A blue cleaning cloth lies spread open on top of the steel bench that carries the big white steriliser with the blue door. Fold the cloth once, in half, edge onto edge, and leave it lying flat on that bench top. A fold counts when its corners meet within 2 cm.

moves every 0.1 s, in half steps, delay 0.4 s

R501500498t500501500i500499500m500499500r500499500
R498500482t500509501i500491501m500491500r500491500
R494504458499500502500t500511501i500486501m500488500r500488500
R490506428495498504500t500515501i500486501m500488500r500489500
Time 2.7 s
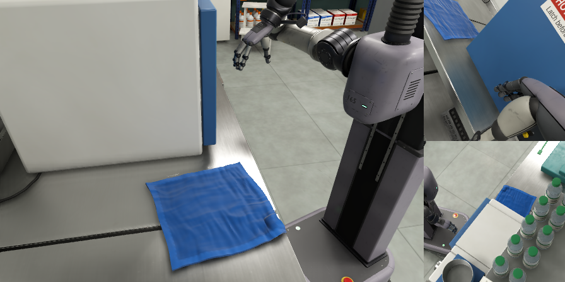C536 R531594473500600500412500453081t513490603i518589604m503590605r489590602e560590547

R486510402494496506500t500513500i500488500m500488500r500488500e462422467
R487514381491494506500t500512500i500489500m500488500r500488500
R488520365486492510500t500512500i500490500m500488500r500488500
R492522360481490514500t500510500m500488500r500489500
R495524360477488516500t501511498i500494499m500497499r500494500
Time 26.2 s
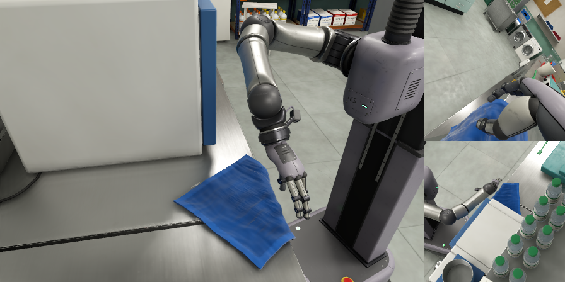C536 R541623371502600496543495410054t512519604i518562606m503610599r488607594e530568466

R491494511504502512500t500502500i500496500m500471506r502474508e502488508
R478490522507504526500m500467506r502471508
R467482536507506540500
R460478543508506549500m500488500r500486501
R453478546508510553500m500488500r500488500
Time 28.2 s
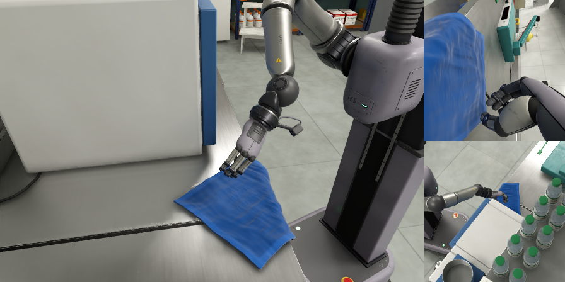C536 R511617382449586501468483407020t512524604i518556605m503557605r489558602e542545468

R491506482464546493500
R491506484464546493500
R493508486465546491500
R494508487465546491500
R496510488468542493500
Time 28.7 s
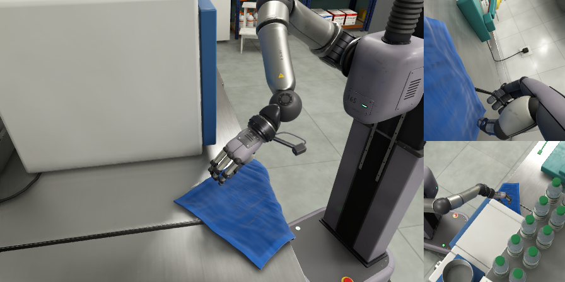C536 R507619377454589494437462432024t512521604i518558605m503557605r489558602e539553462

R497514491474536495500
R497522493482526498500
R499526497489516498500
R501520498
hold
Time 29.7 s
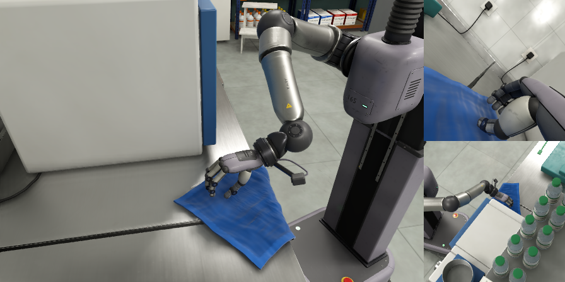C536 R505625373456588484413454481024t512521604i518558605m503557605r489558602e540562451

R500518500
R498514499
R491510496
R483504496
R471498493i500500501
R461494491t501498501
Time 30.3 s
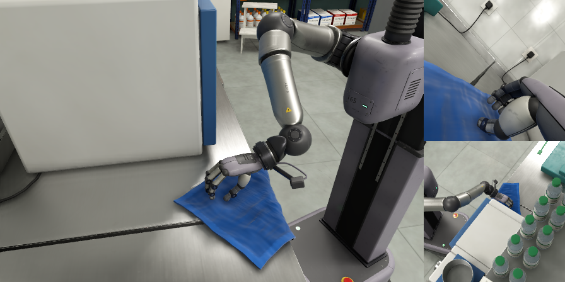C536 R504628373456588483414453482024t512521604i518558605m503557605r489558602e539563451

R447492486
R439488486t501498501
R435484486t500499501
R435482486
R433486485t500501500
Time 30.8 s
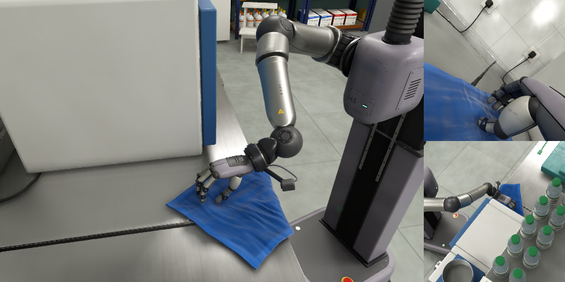C536 R497628371456588484414453482024t513521604i518558606m503557605r489558602e539565450

R432494484
R436502484
R443502484
R456502487
R465500491
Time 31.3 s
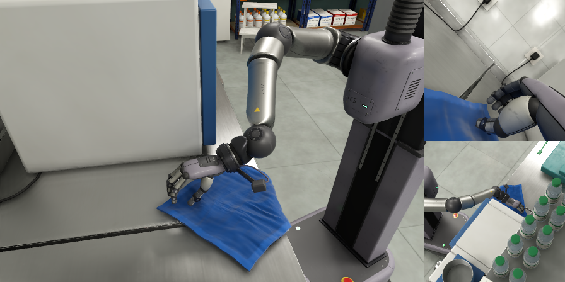C536 R482625367456588484413453482025t513521605i518558606m503557605r489558602e539570448

R482500495
hold
R500498500
hold
hold
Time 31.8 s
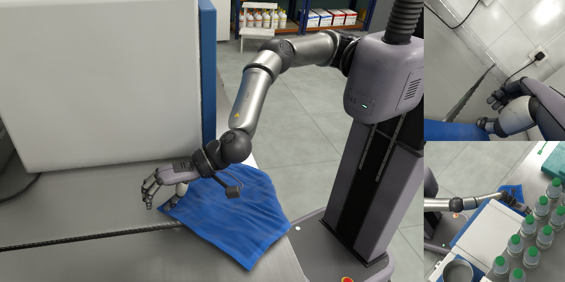C536 R471626365456588484414453482024t513521605i518558606m503557605r489558602e540577444

hold
R503498499
hold
hold
R513488502
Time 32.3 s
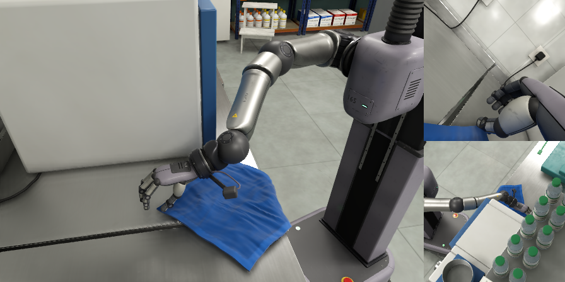C536 R471626365456588484414453482024t513521605i518558606m503557605r489558602e540578444

R527478506
R545472508
R560474511
R573484513
R580494512
R579504514e502468516
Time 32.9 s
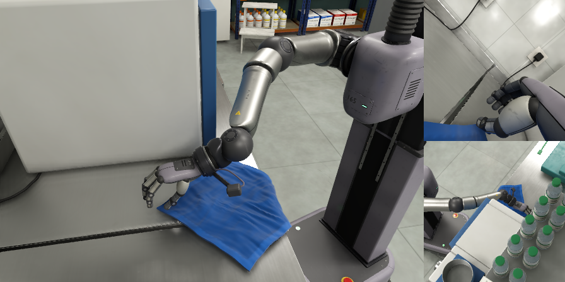C536 R475623365456588483414453482024t513521605i518558606m503557605r489558602e540573445

R573510513
R558520510
R542528506
R527528503500500500500
R518522502
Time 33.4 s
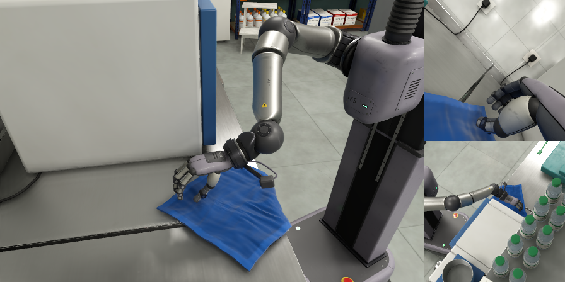C536 R491622368455588483414453482024t513521605i518558606m503557605r489558602e540564449

R511512502
hold
hold
hold
R494500498t499499499
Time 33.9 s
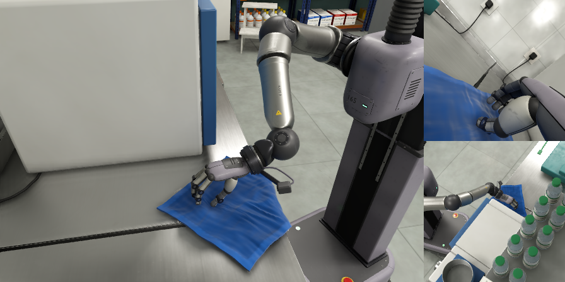C536 R498628369455588483414453482024t513521605i518558606m503557605r489558602e541564448

R487502498t499498499
R477502495
R468500493t499498500
R459500490
R452500490t499498501
R450500489
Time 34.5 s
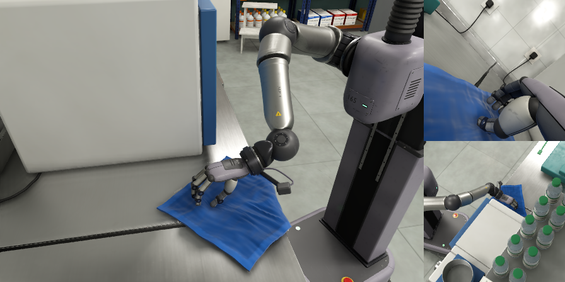C536 R496628369456588483414453482023t513522604i518558606m503557605r489558602e540565448

R448500487
R448500487
R448500487
R453502488
R459502490t500498501
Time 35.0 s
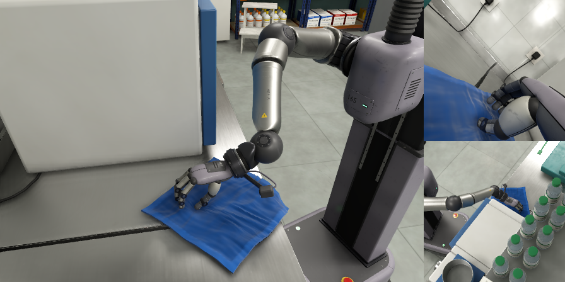C536 R486628367456588483414453482024t512521604i518558606m503557605r489558602e540570446

R467500492
R473500494t501498501
hold
R494502498
hold
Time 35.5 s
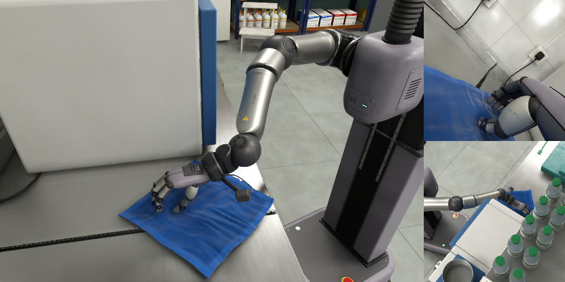C536 R475628364456588483414453482024t512521604i518558606m503557605r489558602e541576443

Rt500498500
hold
R503498499
R507480500e496490507
R514462500498502499500e495478511
R534454503499510494500
R558462507501518488500t500501500
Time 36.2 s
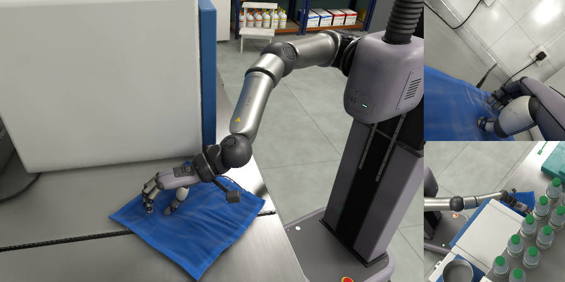C536 R472628364456588483414453482024t513521605i518558606m503557605r489558602e541578442

R577474510500524481500
R587486510501528477500
R590494512501532477500
R593498511502532475500
R593496511502532475500e517488485
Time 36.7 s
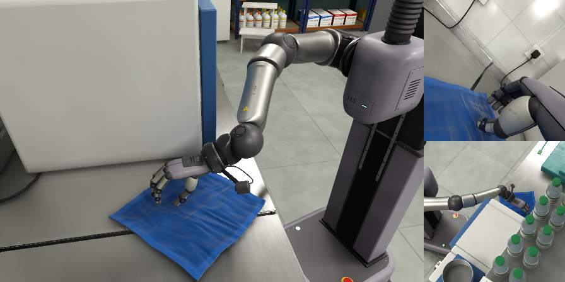C536 R481621365460591487409459490025t513520605i518558606m503557605r489558602e542571443

R592496513502532475500e516492487
R594498514501534477500e517494485
R595504512501532477500e518496483
R584512510500528478500
R570520510499524480500
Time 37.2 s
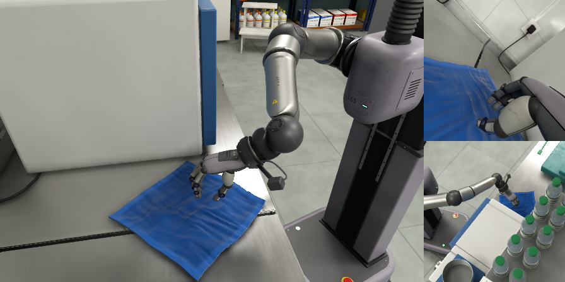C536 R502620368476597496404477513024t513521605i518558606m503557605r489558602e546566441

R554526509498520484500
R541526508498516489500
R527518503
hold
hold
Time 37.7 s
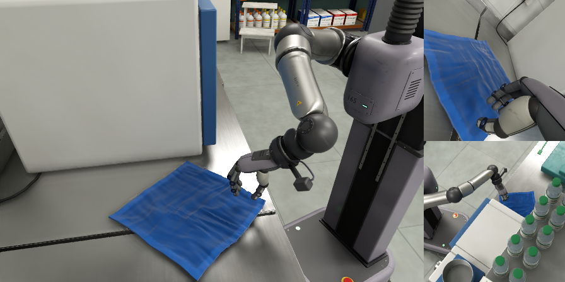C536 R520623371491600499406492534024t513521605i518558606m503557605r489558602e549566438

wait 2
R503504499501500498500
R504516498
R505524496
R504528498
R503520499
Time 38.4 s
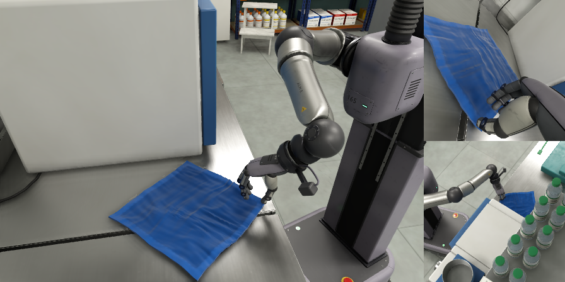C536 R524626371494600498407495538024t513521605i518558606m503557605r489558602e549567437

R502510501
hold
hold
Rt500505500i500494500m500496501r500495500
hold
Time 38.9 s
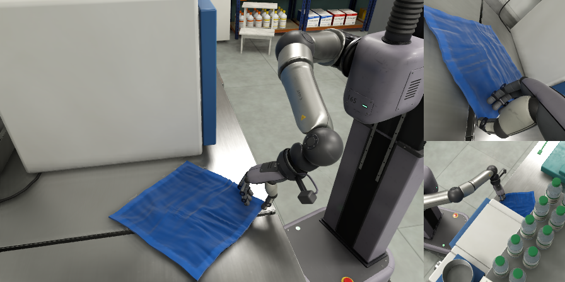C536 R524630370494600499408495538024t513521605i518558606m503557605r489558602e549569436

Rt500505500i500493500m500496501r500495500
Rt500505500i500493500m500495500r500495500
Rt500505500i500493500m500495500r500495500
Rt500505500i500492499m500495500r500495500
Rt499505500i500492499m500495500r500495500
Rt499506500i500493499m500495500r500495500
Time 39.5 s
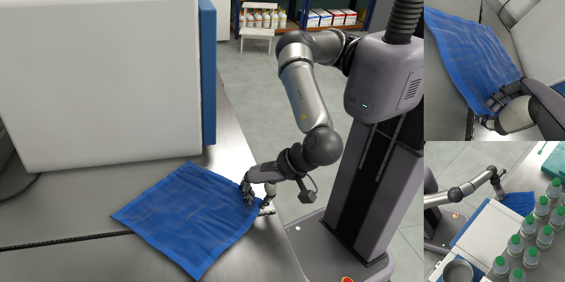C536 R524630371494600499408495538012t513527605i518551606m503552605r489552602e549569436

Rt499507499i500493498m500495500r500495500
Rt499507499i500498499m500495500r500495500
Rt499503499m500495500r500494500
Rt500505498i499498499m500498499
Rt501516495i499491497m500497498
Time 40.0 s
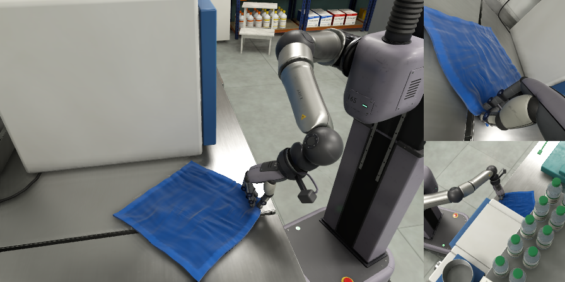C536 R524630371494600499408495538002t513530606i518544606m503545605r489544602e549569436

Rt502527489i498486494m501494496
Rt504533484i498481492m501492496
hold
R505500503501498498500
R511484509501496498500t504532484
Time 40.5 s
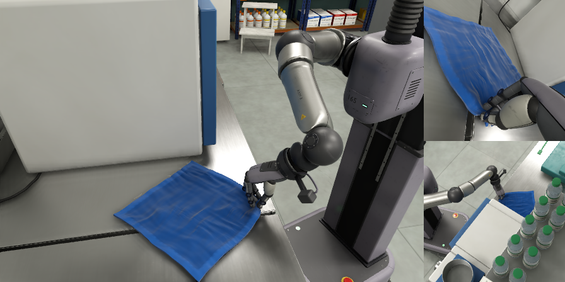C536 R524630371494600499408495538000t513532605i517544606m503544605r489539602e549569436

R526472515501492498500
R547462519501490498500m500491495
R564464519503488499500e499466516
R572472514504488501500e504474508
R569480508504488501500
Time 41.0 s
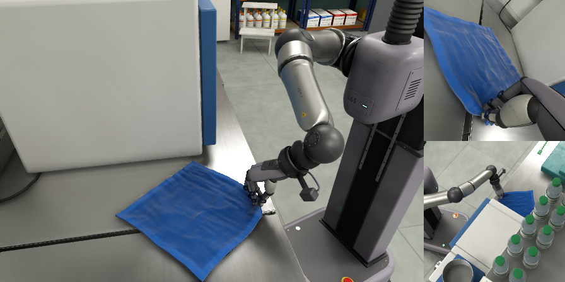C536 R526628372495600499407496536000t513533605i517543606m504544606r489539602e549567438

R560486504503490499500i499482491
R543490504
hold
R507498500501500498500
hold
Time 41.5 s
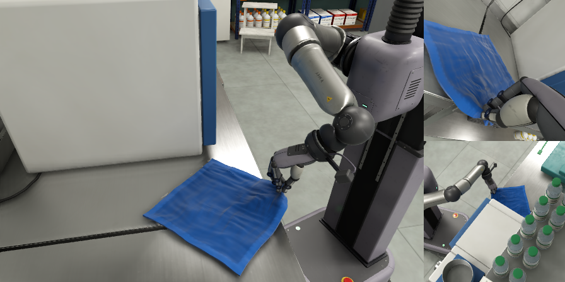C536 R540622375495600501404495527000t513533605i517543606m502543605r489539602e550560440

hold
hold
hold
R494484508501500503500
R488466514501502506500
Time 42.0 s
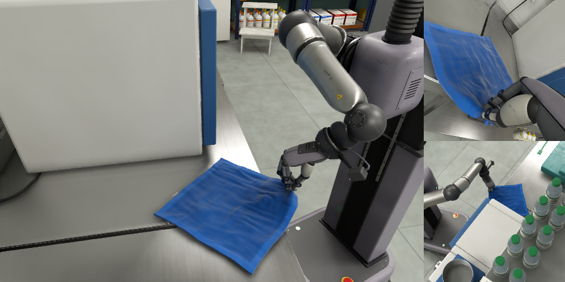C536 R543622375496600501403496526000t513534605i517544606m502543605r489539602e551559440

R480448523503502509500e497474522
R474438528504504512500
R464436536503504514500e505454532
R458438542504506515500e507448536
R449452548506506516500
R442468551507506519500e503464535
